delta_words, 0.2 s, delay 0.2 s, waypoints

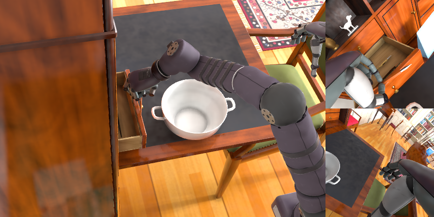R 492 934 871, 0 100 0, -25 0 97, 114, tips 15 -24 137, 21 109 141, 4 109 141, -13 110 136, -28 111 118. L 5 1131 845, -2 100 0, 100 2 2, 0, tips 17 -31 121, 18 -50 122, 7 -38 65, -9 -36 58, -23 -36 52. Camera 1336, 6 82 58, 100 -7 0

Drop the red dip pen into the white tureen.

R right 0 tipaway 0 L right 107 down 5 away 23 cw 6 tipright 1t500496499i500503498m500500500r500500500
